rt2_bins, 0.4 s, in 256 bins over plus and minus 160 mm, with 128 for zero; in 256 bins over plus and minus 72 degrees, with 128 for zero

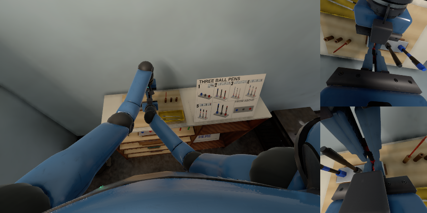R 635 -5 85, 87 -1 -50, -1 -100 0, 10. L 632 -5 143, 0 0 -100, 0 100 0, 12. Base. Camera 98 -9 859, 52 -7 -85, -13 -99 0

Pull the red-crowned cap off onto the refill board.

0 128 128 128 128 128 128 254 129 128 140 128 128 128 255 128 128 128
